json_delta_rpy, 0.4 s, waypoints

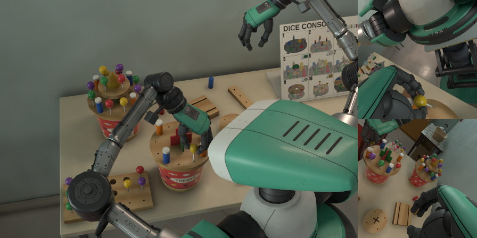R 479 -370 357, -1 0 -100, 49 87 -1, 22, tips 15 28 125, 24 65 126, 7 65 126, -10 40 66, -22 40 59. L 377 -25 232, -3 2 -100, 87 49 -1, 18, tips 15 -29 124, 23 -61 125, 6 -62 125, -10 -43 56, -22 -41 51. Base. Camera -137 486 1126, 51 -45 -73, -66 -75 0

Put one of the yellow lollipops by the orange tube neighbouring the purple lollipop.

{"right": {"position": {"x": -0.2, "y": 0.1, "z": 0.1}, "thumb": {"thumb_x": 0.0, "thumb_y": 0.1, "thumb_z": 0.0}, "middle": {"middle_x": 0.0, "middle_y": -0.4, "middle_z": 0.0}, "little": {"little_x": 0.6, "little_y": 0.1, "little_z": -0.5}}, "left": {"position": {"x": -0.8, "y": -1.9, "z": -9.3}, "grip": 0.03, "thumb": {"thumb_x": 1.0, "thumb_y": -8.8, "thumb_z": -2.0}, "index": {"index_x": -0.9, "index_y": 5.2, "index_z": -1.7}, "middle": {"middle_x": 0.0, "middle_y": 2.2, "middle_z": -0.9}, "ring": {"ring_x": -0.1, "ring_y": -0.1, "ring_z": -0.4}, "little": {"little_x": 0.4, "little_y": 0.0, "little_z": 0.1}}}
